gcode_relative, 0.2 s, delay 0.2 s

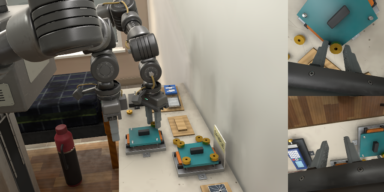R 391 -231 152, 0 0 -100, -15 99 0, 34. L 511 -47 60, 0 0 -100, -62 79 0, 33. Camera 491 -902 592, -1 90 -44, 100 -3 -8

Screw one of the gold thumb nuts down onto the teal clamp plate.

T2 G91 G1 X0.2 Y-0.4 Z0.2 A0.0 B0.0 C24.1 S33.5
